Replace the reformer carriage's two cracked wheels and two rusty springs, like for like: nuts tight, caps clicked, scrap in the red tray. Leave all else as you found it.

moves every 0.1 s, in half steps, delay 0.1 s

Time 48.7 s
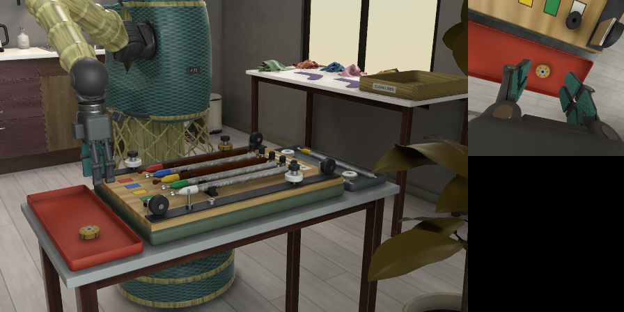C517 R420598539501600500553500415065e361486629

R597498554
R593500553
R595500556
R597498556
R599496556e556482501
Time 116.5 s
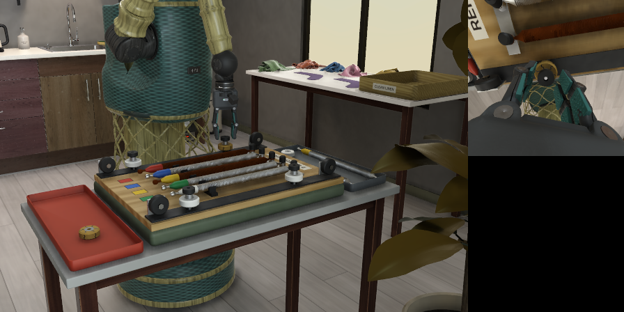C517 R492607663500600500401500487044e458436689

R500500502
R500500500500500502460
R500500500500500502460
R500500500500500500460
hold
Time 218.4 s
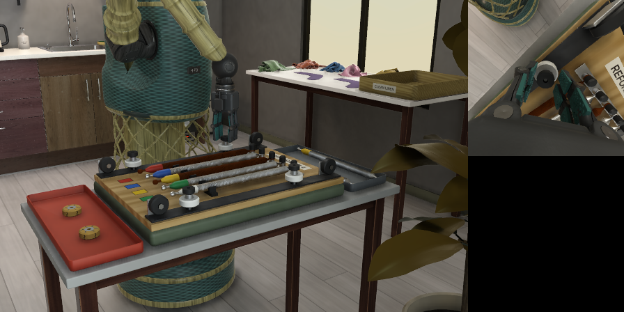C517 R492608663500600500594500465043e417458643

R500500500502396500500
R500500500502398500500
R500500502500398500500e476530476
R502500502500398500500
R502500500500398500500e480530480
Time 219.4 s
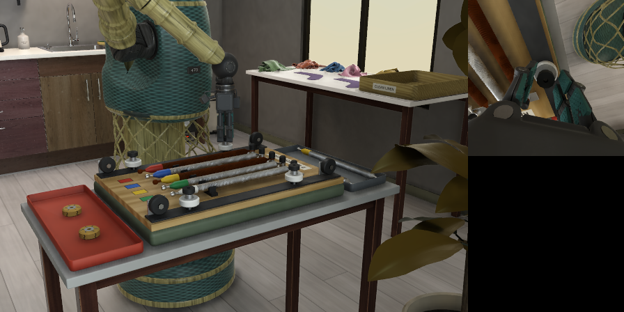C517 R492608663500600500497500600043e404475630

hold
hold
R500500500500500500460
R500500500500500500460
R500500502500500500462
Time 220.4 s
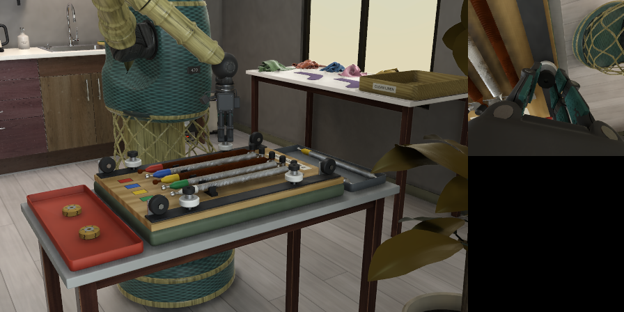C517 R492608663500600500503500600028e404474630

R500500500498604500500
R500500502498604500500
R502500502498604500500e526468523
R502500502500604500500
R502500502500602500500e530468525
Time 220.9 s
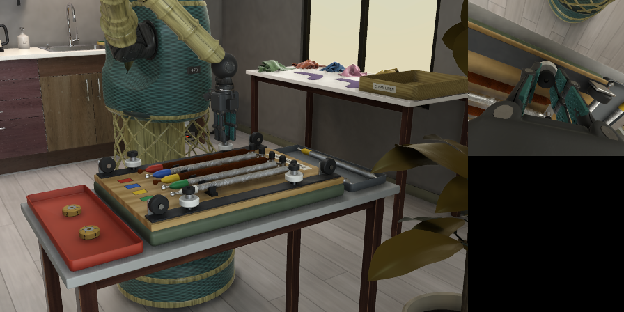C517 R492608663501600500585499553028e409467635

R502500502498604502500
R502500502500604502500e533466531
R502500502500604502500
R502500502500602502500e541462538
R502500502500604502500e542464540
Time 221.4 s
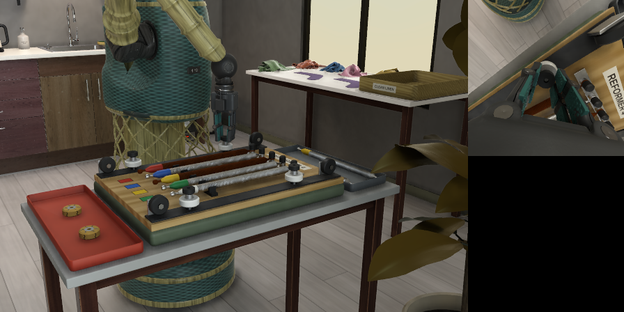C517 R491608663501600500591500459028e417457643

R502500502500604502500
R502500502500602500500e551462551
R504500500500604500500
R504500500500604502500
R504500500500604502500e555470558
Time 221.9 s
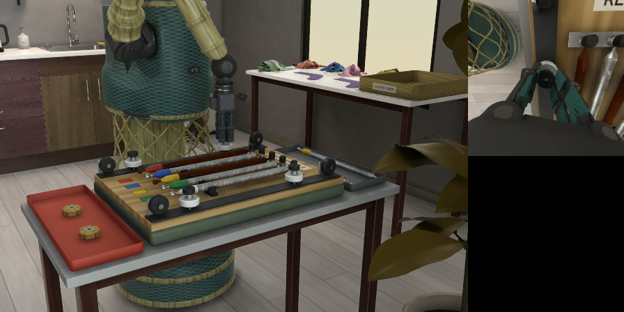C517 R491608663501600500516500401028e430447656

R502500500500604500500
R502500500500600500500
R502500498500576500500
R502500498500552500500
R502500498500540500500
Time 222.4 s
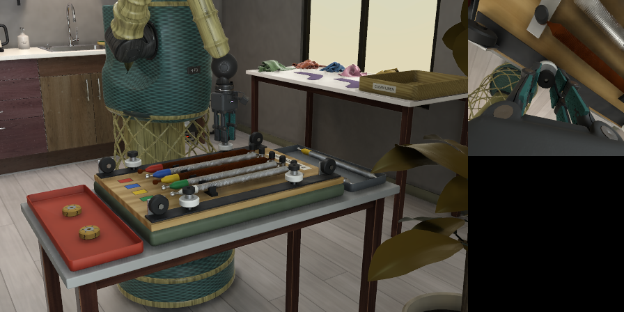C517 R492608663500600500432500426028e444440671

R502500498500534500500
R502500498500530500500e509498511
R502500498500528500500
R502500498500528500500
R500500500500528500500
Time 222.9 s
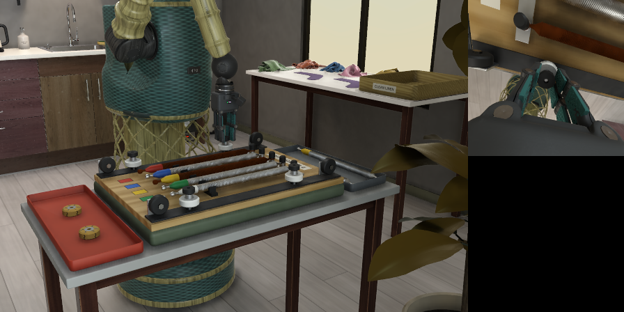C517 R492608663500600500413500450029e447439675

R500500500498522500500
hold
hold
R502500500500510500516
hold
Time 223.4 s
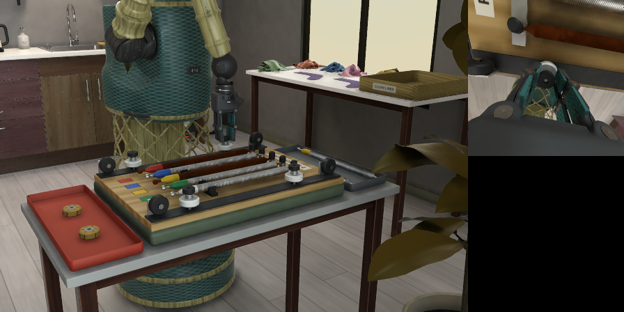C517 R492608663500600500409500458028e449438677

R500500500
hold
R500496502
R500480502
R500466500500500500490
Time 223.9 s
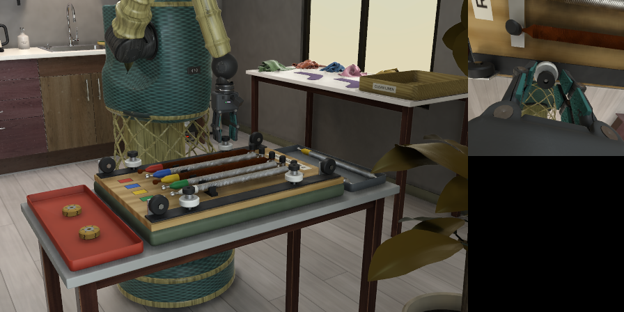C517 R492608663500600500407500462045e449438678

R502464500500494500500
R504472498500488502500e471488493
R513486495500480500500e479498484
R517496496500474500500e488508481
R516500498500468500500e490512479
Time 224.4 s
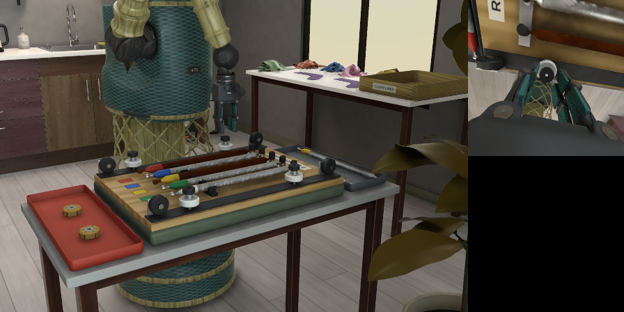C517 R493600663500600500411500454035e442434677

R518500496500464500500e490512475
R520500496500464500500e491514473
R518502496500464500500e490514475
R518500496500464500500e488514475
R518498496500464500500e489516473
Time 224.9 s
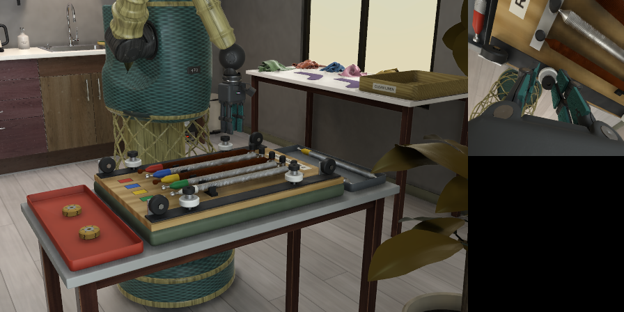C517 R498600662500600500431500428035e439438671

R518500496500464500500e491516473
R518502496502464500500e490518475
R520500496500464500500e490518475
R518498498500464500500e489518473
R518500498500464500500
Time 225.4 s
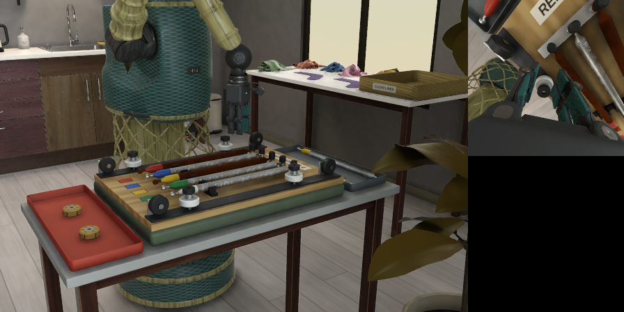C517 R503600660500600500460500408035e436443664

R518500496500464500500
R520500496500464498500
R518500496500464500500
R518500496500464500500
R518500496500464500500
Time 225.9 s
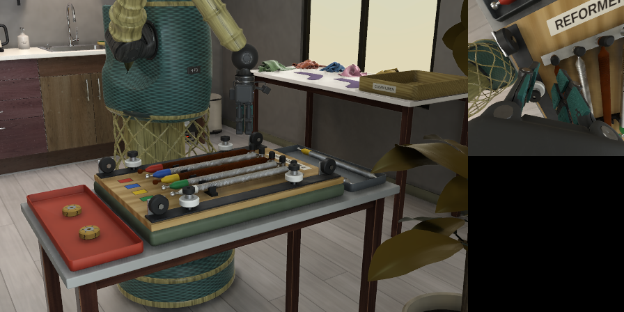C517 R508600659500600500494500400035e434448657

R520500496500464500500e489526471
R518500496500464500500e489526471
R518500496502464500500e494524475
R518500496500464500500e496522480
R518500498500466498500e496520482
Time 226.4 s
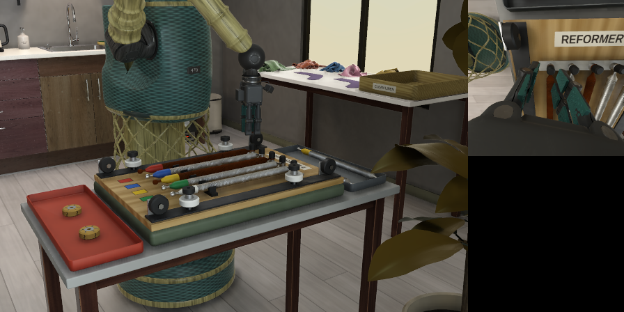C517 R514600658500600500529500404035e432454650

R516500498500470498500e498520484
R514498497500476500500
R508500499500484500500
R504500500500492500500
R502500500
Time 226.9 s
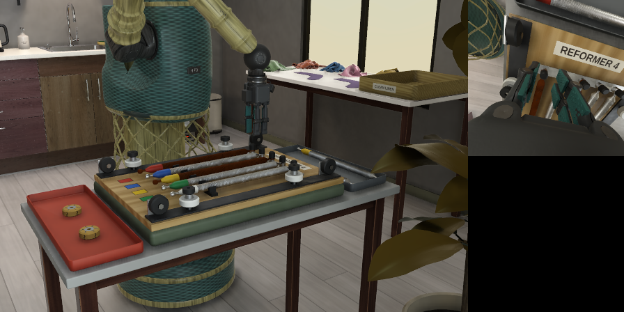C517 R518600657500600500552500415035e432459646

hold
hold
hold
R500514502
R500530502500498500500
R500540502
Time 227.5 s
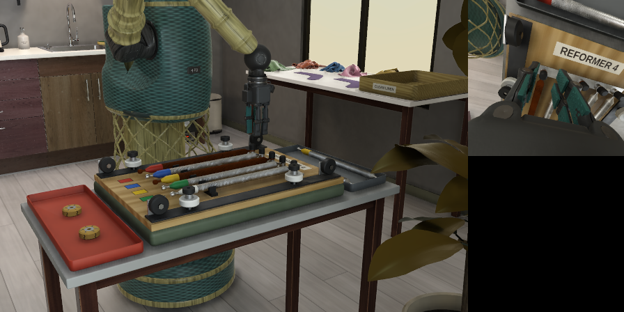C517 R518601657500600500553500415035e433460646

R500542500
R500540500
R500532500e517516494
R500516502e507510495
R500504502
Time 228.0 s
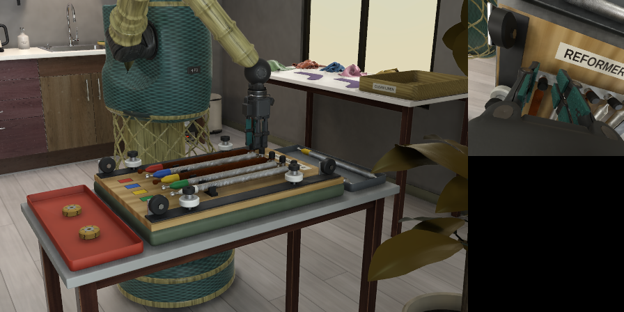C517 R518612657500600500554500416035e439465644

hold
R500500500500500500465
R500500500
hold
hold
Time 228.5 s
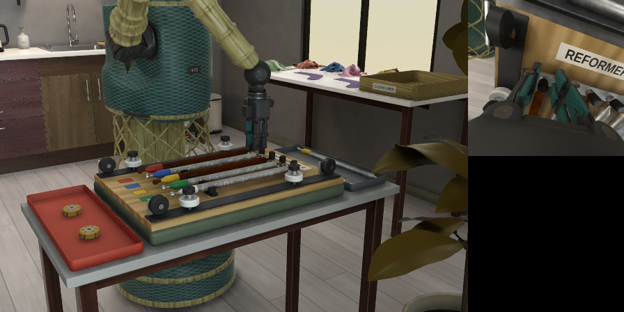C517 R517613658500600500554501416020e439465644

hold
hold
R502490498
R502480498
R502470498
R502458498
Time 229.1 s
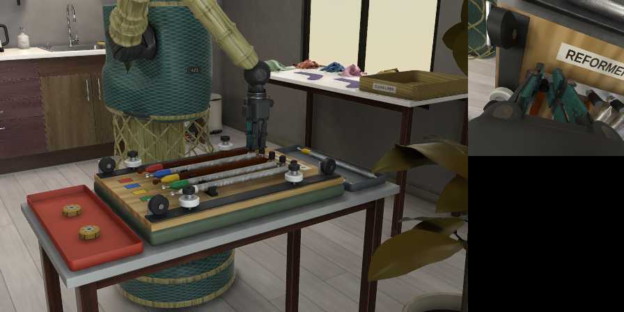C517 R517613657500600501554501416019e438465644

R508450503
R517468510498500500500
R534486519
R545498531e537508512
R543518530
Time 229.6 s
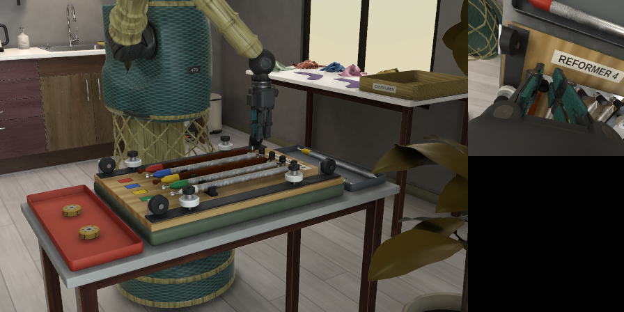C517 R523604660500600500553500415019e438461647

R534536521
R519548512
R506552505
R500542500
R498530500
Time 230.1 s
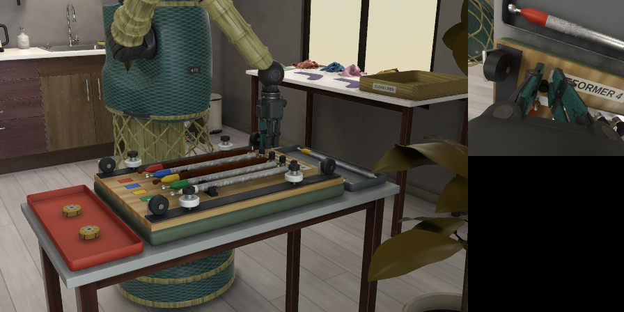C517 R529616664500600500553500416019e450467649

R500516500e505512494
hold
hold
hold
R500498502500500500513
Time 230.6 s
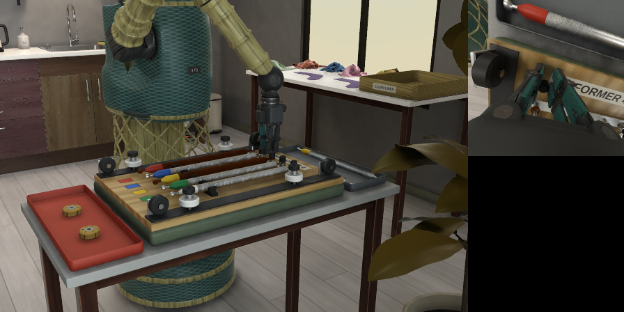C517 R529619664500600500553500415019e452470648

hold
R500500500
hold
R500488500
R500468500
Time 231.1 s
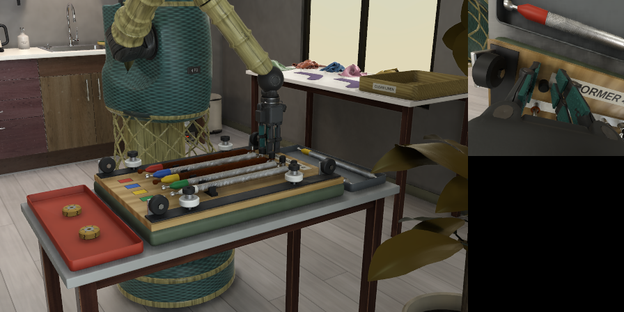C517 R529618664500600500553500415032e452470648

R496450500500500500503
R492438495
R477448486
R456470474e441484484
R436490460e432492475
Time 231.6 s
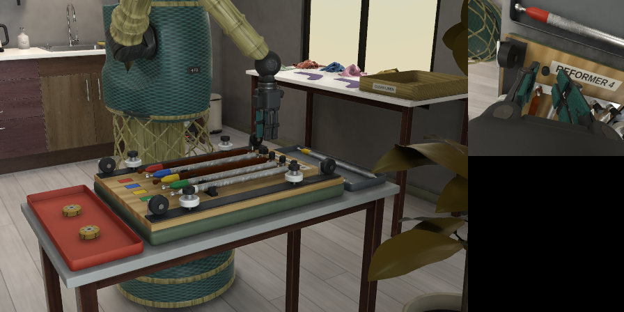C517 R525605662500600500553500415035e444462649

R419498448e420492472
R409500443e412494473
R405500443e408496475
R407498441e408498479
R409500441e407500483
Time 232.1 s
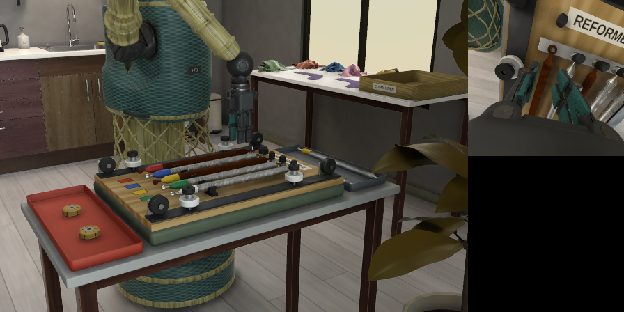C517 R502605647501600500554500416035e421460641

R409500443e407502485
R409500445e407504489
R419500448e416506492
R434506457e434510494
R457520472
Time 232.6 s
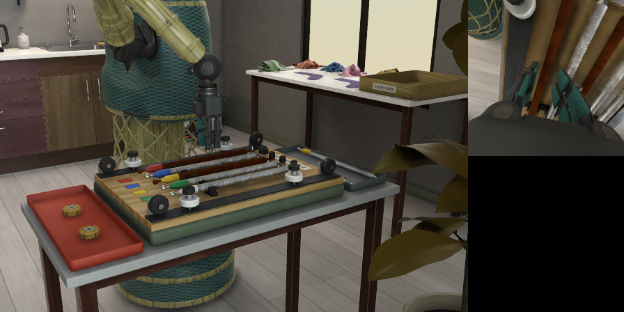C517 R478605632501600500553500415035e394462637

R477542486
R492550495
R500544500
R500528502
R502512500
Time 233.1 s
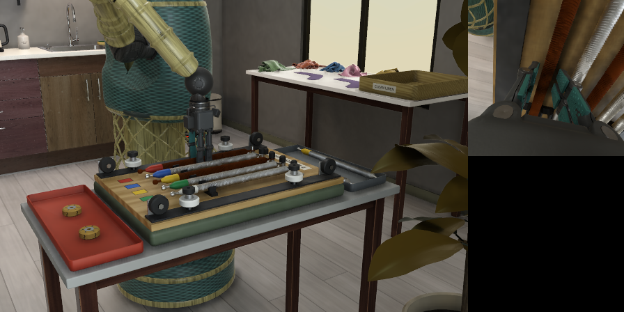C517 R473616629500600500554500416035e394466634

R500502500
hold
R500498502500500500465
hold
hold
hold
